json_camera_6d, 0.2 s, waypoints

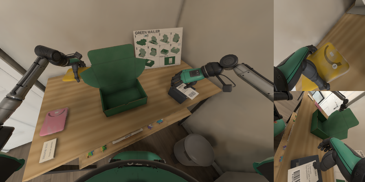R 248 -23 527, -5 41 91, -100 -6 -3, 53, tips 15 13 124, 21 81 126, 4 81 126, -12 82 121, -27 84 110. L -359 -114 595, 1 63 78, 10 77 -62, 96, tips 15 22 117, 20 -118 115, 4 -118 120, -12 -117 115, -28 -111 98. Base. Head 1 45. Camera 518, 0 -63 -77
{"right": {"position": [0.248, -0.023, 0.527], "rotation": [-0.038, 0.909, -0.416, -0.998, -0.055, -0.030], "gripper": 0.053, "thumb": [0.015, 0.013, 0.124], "index": [0.021, 0.081, 0.126], "middle": [0.004, 0.081, 0.126], "ring": [-0.012, 0.082, 0.121], "little": [-0.027, 0.084, 0.110]}, "left": {"position": [-0.359, -0.114, 0.595], "rotation": [0.995, -0.084, 0.060, 0.103, 0.774, -0.625], "gripper": 0.096, "thumb": [0.015, 0.022, 0.117], "index": [0.020, -0.118, 0.115], "middle": [0.004, -0.118, 0.120], "ring": [-0.012, -0.117, 0.115], "little": [-0.028, -0.111, 0.098]}, "base": [0.000, 0.000, 0.000], "head": [0.012, 0.789]}

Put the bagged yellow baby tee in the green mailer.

{"right": {"position": [0.248, -0.023, 0.527], "rotation": [-0.038, 0.909, -0.416, -0.998, -0.055, -0.029], "gripper": 0.053, "thumb": [0.015, 0.013, 0.124], "index": [0.021, 0.081, 0.126], "middle": [0.004, 0.081, 0.126], "ring": [-0.012, 0.082, 0.121], "little": [-0.027, 0.084, 0.110]}, "left": {"position": [-0.359, -0.114, 0.595], "rotation": [0.995, -0.084, 0.059, 0.102, 0.774, -0.625], "gripper": 0.096, "thumb": [0.013, 0.006, 0.122], "index": [0.020, -0.112, 0.118], "middle": [0.004, -0.106, 0.123], "ring": [-0.011, -0.109, 0.118], "little": [-0.028, -0.111, 0.098]}, "base": [0.000, -0.003, 0.018], "head": [0.009, 0.788]}
